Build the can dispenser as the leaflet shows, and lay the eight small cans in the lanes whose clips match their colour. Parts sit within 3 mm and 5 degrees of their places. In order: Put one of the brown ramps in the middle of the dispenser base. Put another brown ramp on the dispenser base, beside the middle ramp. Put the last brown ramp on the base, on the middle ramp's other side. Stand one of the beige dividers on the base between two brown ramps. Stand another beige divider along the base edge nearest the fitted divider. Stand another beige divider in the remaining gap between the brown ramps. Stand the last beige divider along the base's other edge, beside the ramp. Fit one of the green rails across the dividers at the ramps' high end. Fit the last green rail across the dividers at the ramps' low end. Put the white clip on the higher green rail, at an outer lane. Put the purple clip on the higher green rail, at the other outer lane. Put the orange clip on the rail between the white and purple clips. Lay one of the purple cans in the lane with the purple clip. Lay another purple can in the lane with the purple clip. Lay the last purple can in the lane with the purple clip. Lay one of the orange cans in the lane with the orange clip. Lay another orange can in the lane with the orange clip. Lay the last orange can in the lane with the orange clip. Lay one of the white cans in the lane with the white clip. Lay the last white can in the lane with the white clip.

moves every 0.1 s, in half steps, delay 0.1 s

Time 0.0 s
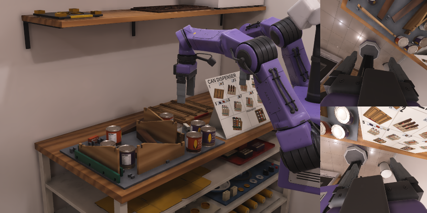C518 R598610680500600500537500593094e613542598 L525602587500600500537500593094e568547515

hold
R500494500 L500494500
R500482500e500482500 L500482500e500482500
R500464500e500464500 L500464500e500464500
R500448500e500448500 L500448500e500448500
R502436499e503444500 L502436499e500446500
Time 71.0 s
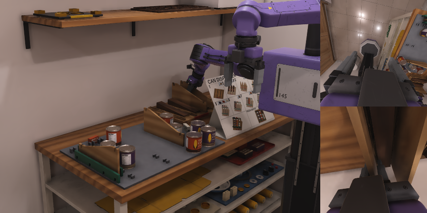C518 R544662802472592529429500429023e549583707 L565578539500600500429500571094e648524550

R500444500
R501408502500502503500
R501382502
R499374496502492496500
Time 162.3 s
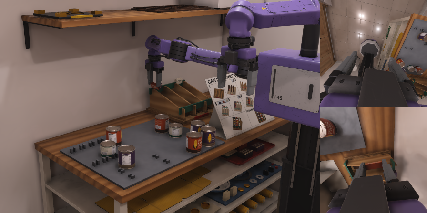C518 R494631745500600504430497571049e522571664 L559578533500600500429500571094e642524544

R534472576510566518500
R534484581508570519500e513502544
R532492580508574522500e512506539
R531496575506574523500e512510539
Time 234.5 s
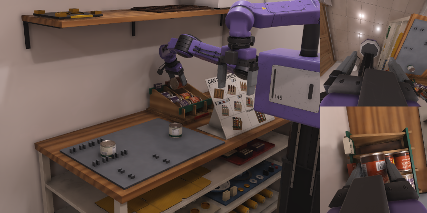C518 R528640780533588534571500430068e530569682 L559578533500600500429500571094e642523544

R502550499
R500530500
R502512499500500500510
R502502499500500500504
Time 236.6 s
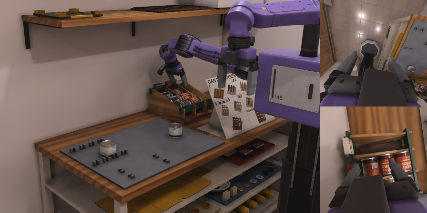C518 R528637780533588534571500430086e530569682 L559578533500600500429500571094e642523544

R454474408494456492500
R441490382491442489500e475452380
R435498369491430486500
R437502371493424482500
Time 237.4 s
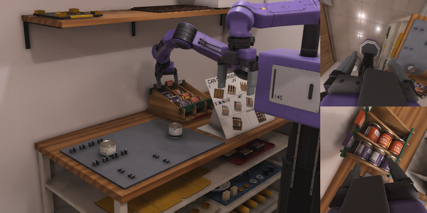C518 R511631745518587546598484492082e527552646 L559578533500600500429500571094e642523544

R448498400502422475500
R449500402504422473500
R449498404507424474500
R452498408510426471500
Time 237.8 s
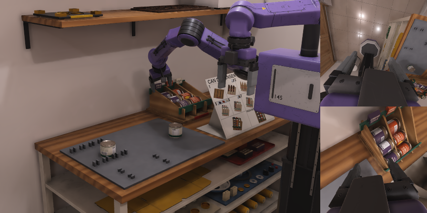C518 R501631727507584553588469537082e532547631 L559578533500600500429500571094e642523544

R453498409511426470500
R453500409513426469500e533502431
R453498409516428469500e533506433
R454498411519428466500
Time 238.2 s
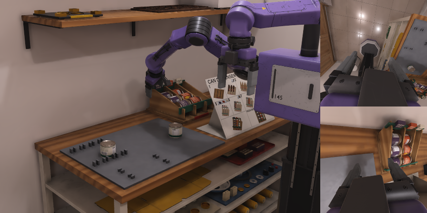C518 R493631711496580559556453568082e538545619 L559578533500600500429500571094e642523544

R454498411520430465500
R454498413522430464500
R454498413525432464500
R453498412527434464500
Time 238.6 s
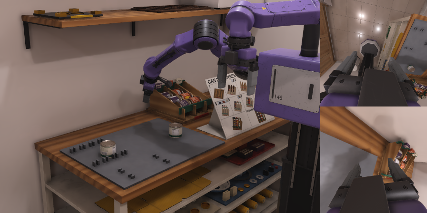C518 R485630696485575565512436576082e544547608 L559578533500600500429500571094e642523544

R454498411529436463500
R453498409530436462500
R454496408532436460500
R453496409535438461500
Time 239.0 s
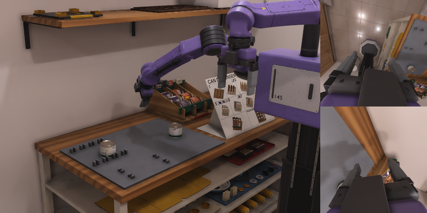C518 R477630680475568569468427560082e549551599 L559578533500600500429500571094e642523544

R452496405536440459500
R451498403539442460500
R449496402541444458500
R450498399542446460500
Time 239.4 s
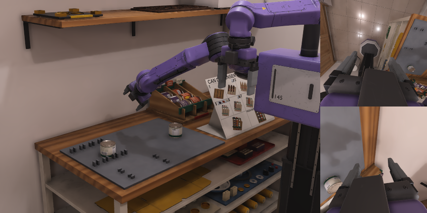C518 R468629664464560572434430526082e554556592 L559578533500600500429500571094e642523544

R447500396544448459500
R446506391546448459500e506546479
R442518387548450458500
R442530384549452459500
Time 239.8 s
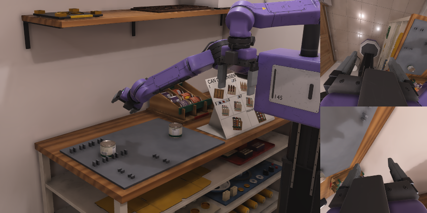C518 R459629646455551573416448484082e556562589 L559578533500600500429500571094e642523544

R446548391549458462500
R455566405544464466500
R465586430538470471500
R476592452532474476500
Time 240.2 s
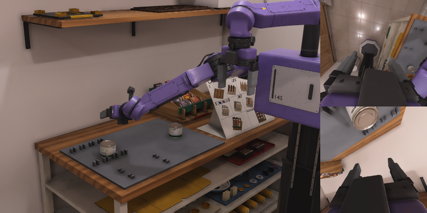C518 R450637627447541574415479451082e553573588 L559578533500600500429500571094e642524544

R486584477524482482500
R494562492515488487500
R498534501508494494500
R501514502
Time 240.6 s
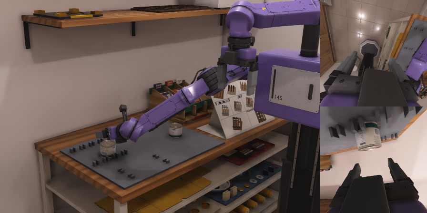C518 R446651620443536574421499439082e548586590 L559578533500600500429500571094e642524544

hold
hold
hold
R498522501498500501500
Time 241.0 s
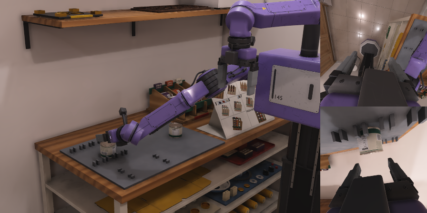C518 R447653620442536573422501438082e548587590 L559578533500600500429500571094e642524544

R497546503
R498570504
R498576501
R500568500
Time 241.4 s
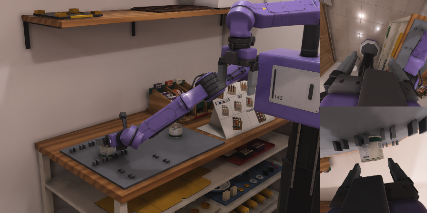C518 R446659621442536573421500438082e547592592 L559578533500600500429500571094e642524544

R502552499
R502528499
R502512499498498501500
hold
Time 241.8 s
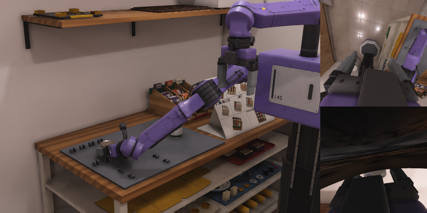C518 R446669621442536573421500438082e545600595 L559578533500600500429500571094e642524544

hold
hold
R500500500500500500460
R500500500500500500460
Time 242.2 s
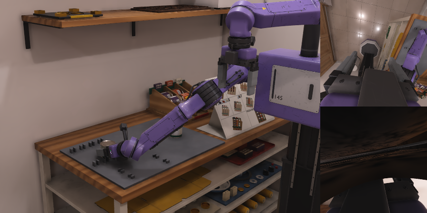C518 R446669621442536573422499438082e545600595 L559578533500600500429500571094e642524544

R500500500500500500460
R500500500500500500490
R500500500500500500490
R500500500500500500490
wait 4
R500474500
R500444500
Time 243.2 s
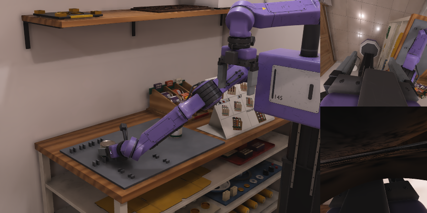C518 R446669621442536573422499438063e545600595 L559578533500600500429500571094e642524544

R500402500
R502378499
R502372496
R502384499e522424482
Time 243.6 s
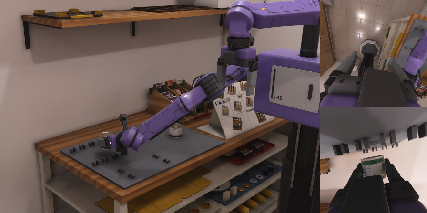C518 R446656621441536572422499437063e548589591 L559578533500600500429500571094e642524544

R507410518e526442484
R513434544e525450487
R525460580e525464487
R535476611
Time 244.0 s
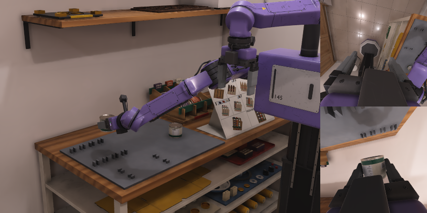C518 R447639623441536572422499437063e552577587 L559578533500600500429500571094e642524544

R545490632502500499500
R550496641
R551500640495504504500
R553502635486512512500
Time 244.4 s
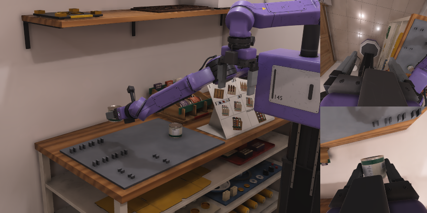C518 R454636644441536572422500437063e556574586 L559578533500600500429500571094e642524544

R549500621469522526500
R546500605455532537500
R541500590446540545500
R538502580445542546500
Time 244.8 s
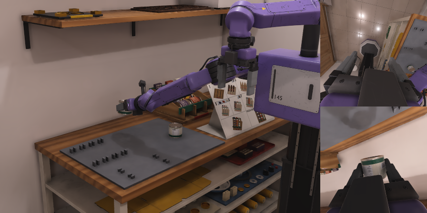C518 R462637666444540573417481447063e555574586 L559578533500600500429500571094e642524544

R537502573447544546500
R535502567451544544500
R535502564452546542500
R534502560452548542500
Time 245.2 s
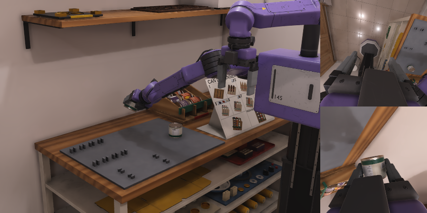C518 R468638679451549572418445481063e550569591 L559578533500600500429500571094e642524544

R535504557454550541500
R533502556455550543500
R535502554456552541500
R534502553458554540500
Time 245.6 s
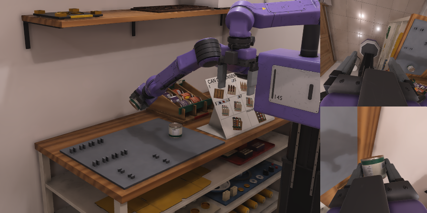C518 R474638689458558570436427522063e544560599 L559578533500600500429500571094e642524544

R534502550460556539500
R534502550462556539500
R535500549464558541500
R534500547465560539500
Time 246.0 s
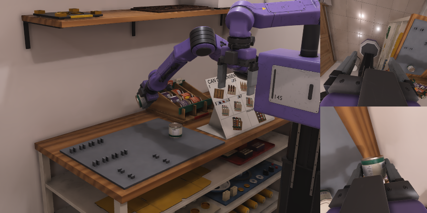C518 R480639699466566567468425557063e540551609 L559578533500600500429500571094e642524544

R536500546467560538500
R536500546467562538500
R537502545468562537500
R536500546470564536500
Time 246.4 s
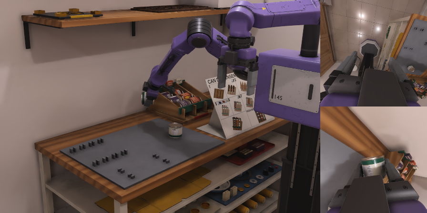C518 R486639707473572564510436576063e538545619 L559578533500600500429500571094e642524544

R537500545471566534500
R537500545474566535500
R539500543476568533500
R539500543477568532500
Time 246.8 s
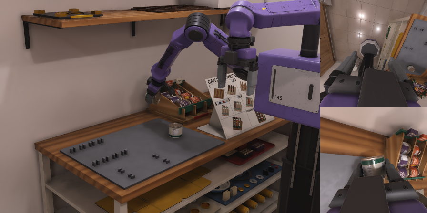C518 R492640715482579559553457573063e536541629 L559578533500600500429500571094e642524544

R540500545479570531500
R543500545482570531500
R544500547483572530500
R544498547485572528500
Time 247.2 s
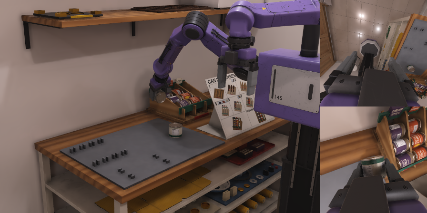C518 R499640723490583554585479548063e535541635 L559578533500600500429500571094e642524544

R547500547486574527500e483518527
R550500547488574526500e482520528
R551500549489574525500e482522531
R553498552489574525500e483520535
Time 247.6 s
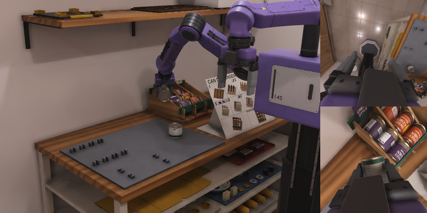C518 R507640731499587549600498507063e532543640 L559578533500600500429500571094e642524544

R558500554491576523500e484522540
R563498557494578524500
R570498562497580521500
R579498570497578518500
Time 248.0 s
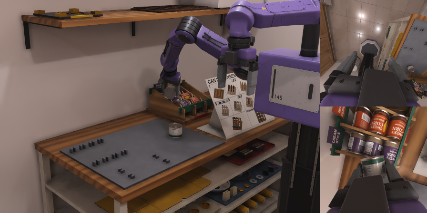C518 R516641740507591542592511461063e529547647 L559578533500600500429500571094e642523544

R592498582499558511500
R604498593
R613498598501508502500
R613498598
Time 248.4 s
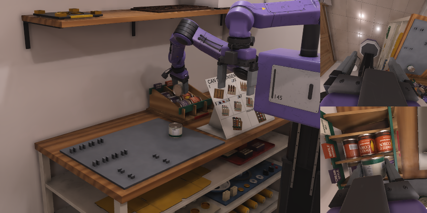C518 R531641754514592536570517430063e529550660 L559578533500600500429500571094e642524544

R611498593e527512589
R602498585
R582498567
R559502549
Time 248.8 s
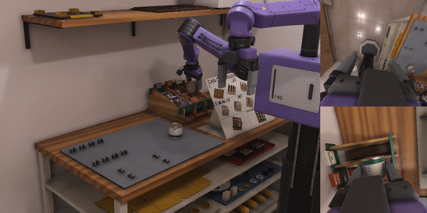C518 R551641771514592536569517430063e534552676 L559578533500600500429500571094e642524544

R532516526
R513528510
R502524499
hold
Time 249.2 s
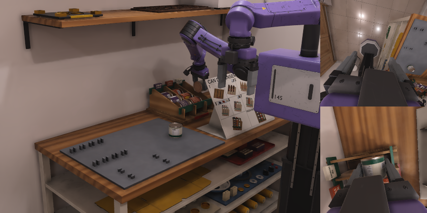C518 R558643777514592537570517430063e536555683 L559578533500600500429500571094e642524544

hold
hold
hold
R500500500498500501500
R499506498498498501500
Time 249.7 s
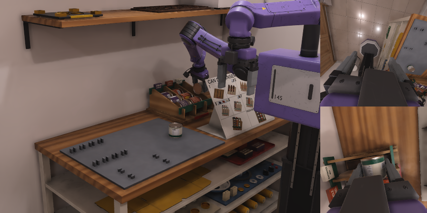C518 R558645777514592537570517431063e536555684 L559578533500600500429500571094e642524544

R499526498
R499548498
R500568497
R500574500
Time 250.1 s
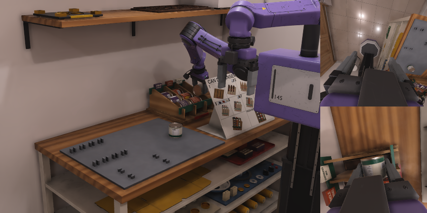C518 R558649777513592536570517431063e536557685 L559578533500600500429500571094e642524544

R502566499
R500550500
R500528497
R500510497500500503510
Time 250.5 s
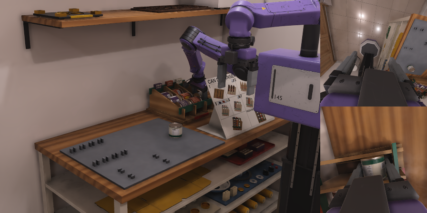C518 R558661777513592536570517431063e537562689 L559578533500600500429500571094e642524544

R502500499500500503506
hold
hold
hold
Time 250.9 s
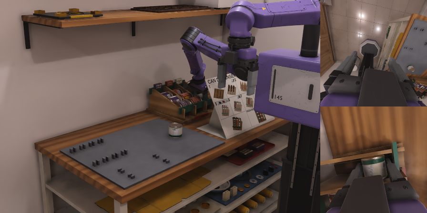C518 R558662777512592536570518431069e537562690 L559578533500600500429500571094e642524544

hold
R502492499
R505472496
R508444494
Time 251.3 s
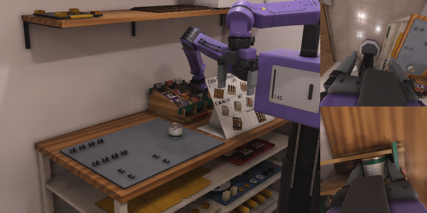C518 R558662777512592536570518431069e537562690 L559578533500600500429500571094e642524544

R509418495499500498500
R505404493497498497500
R493408472490492491500
R478424443480484483513
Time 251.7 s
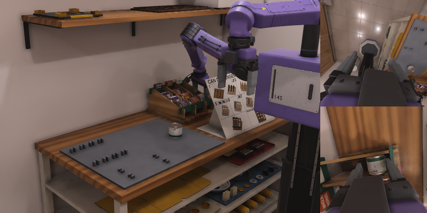C518 R559650776513592536571517431069e537556686 L559578533500600500429500571094e642524544

R463450403467474473500
R453472372456466466500
R449490358446460464500
R451496356441456463500
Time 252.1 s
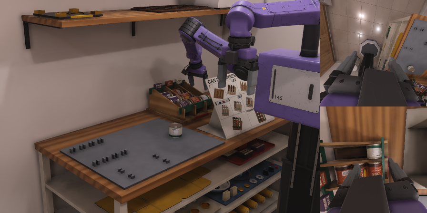C518 R554640762521595523580497440082e534550674 L559578533500600500429500571094e642524544

R453498362435456468500
R457498370432456471500e499492483
R458498374428458476500
R457496377428458482500
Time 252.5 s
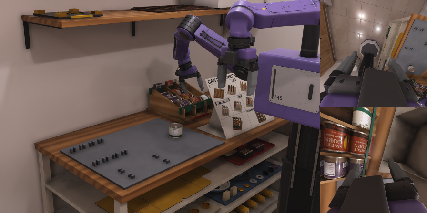C518 R545639738537593497588464471082e533547667 L559578533500600500429500571094e642524544

R454494377424462487500
R456492378423462492500
R454492377421466496500
R453492375421468498500e506510532
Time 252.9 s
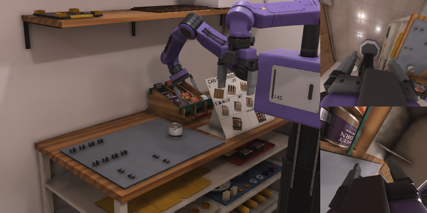C518 R538638717549581469587451511082e534545669 L559578533500600500429500571094e642524544

R451494372420472504500e500518528
R447498367420474507500e491530523
R446512366421480511500e489540527
R447530370427484512500
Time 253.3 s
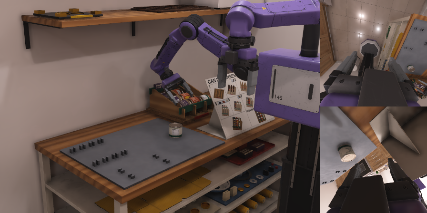C518 R530637695557562446582466547082e535547673 L559578533500600500429500571094e642524544

R457554395438492513500
R469570425449496511500
R483568457465498508500
R492556481480500507500
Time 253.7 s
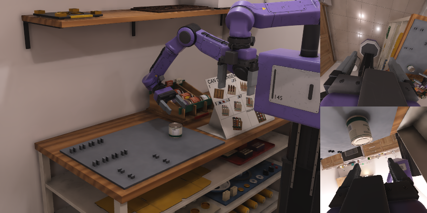C518 R522644676559541430579492561082e533558681 L559578533500600500429500571094e642524544

R496532493491500505500
hold
hold
hold
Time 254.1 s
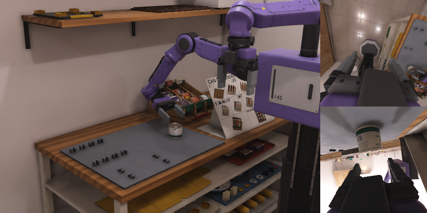C518 R521652674558536427578500562082e533566686 L559578533500600500429500571094e642524544

hold
hold
hold
R502524499499500498500
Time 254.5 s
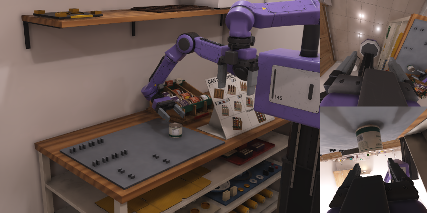C518 R521652674558536427578501562082e533566686 L559578533500600500429500571094e642524544

R503550497
R503576497
R500582500
R500572500
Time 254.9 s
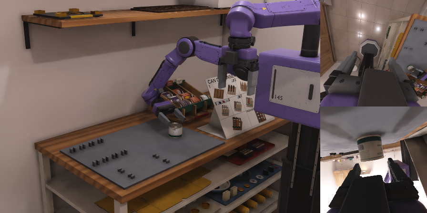C518 R521658673558535427578500562082e533573689 L559578533500600500429500571094e642524544

R500554500
R502530499
hold
hold
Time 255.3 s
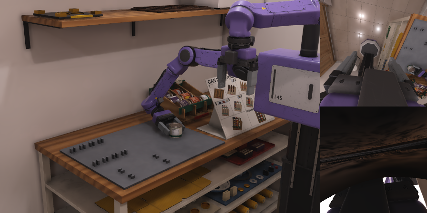C518 R521669673558535427578500562082e536583694 L559578533500600500429500571094e642524544

hold
hold
R498500501500500500460
R500500500500500500460
